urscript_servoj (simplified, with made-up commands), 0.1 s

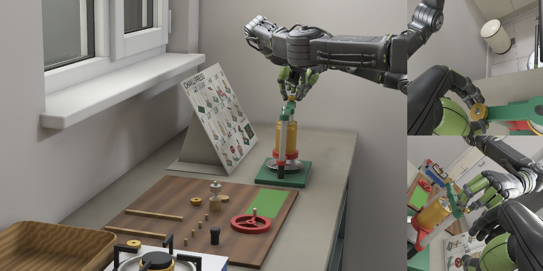R joints 53 31 -32 64 116 -83 -85, 554 -134 207, 11 59 -80, -15 80 58, 30, tips 15 25 124, 21 69 125, 4 70 125, -12 70 122, -28 72 109. L joints 87 2 -81 41 120 -96 -91, 518 -29 219, -1 -2 -100, 68 73 -2, 20, tips 15 -26 124, 24 -61 126, 6 -60 125, -10 -43 56, -22 -42 51. Torso joints 411. Base. Camera -393 1657 588, 57 -78 -25, -80 -59 2
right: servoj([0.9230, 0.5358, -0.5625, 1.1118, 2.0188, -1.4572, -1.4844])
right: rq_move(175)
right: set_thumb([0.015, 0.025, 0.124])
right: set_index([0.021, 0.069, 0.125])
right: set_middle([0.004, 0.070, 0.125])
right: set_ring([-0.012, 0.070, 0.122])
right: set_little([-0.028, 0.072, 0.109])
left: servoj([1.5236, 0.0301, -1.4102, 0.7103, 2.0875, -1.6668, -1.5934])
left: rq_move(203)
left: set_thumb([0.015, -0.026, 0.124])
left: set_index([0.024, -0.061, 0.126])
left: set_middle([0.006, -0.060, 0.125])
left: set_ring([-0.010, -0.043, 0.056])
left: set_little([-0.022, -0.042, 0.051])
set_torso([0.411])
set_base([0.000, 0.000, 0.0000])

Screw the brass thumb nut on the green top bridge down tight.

right: rq_move(174)
right: set_index([0.021, 0.070, 0.125])
left: servoj([1.5250, 0.0313, -1.4130, 0.7168, 2.0839, -1.6621, -1.5867])
left: rq_move(241)
left: set_thumb([0.015, -0.032, 0.123])
left: set_index([0.023, -0.058, 0.125])
left: set_middle([0.006, -0.058, 0.125])
left: set_little([-0.021, -0.042, 0.052])
set_base([0.000, 0.000, -0.0001])
